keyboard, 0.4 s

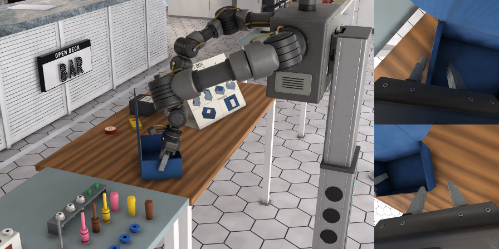R -88 761 1958, -28 93 -22, -20 16 97, 48. L -108 867 1679, -34 94 -5, -15 0 99, 44. Base. Camera 924, 0 39 92, 100 1 0

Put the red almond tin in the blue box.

L> w1
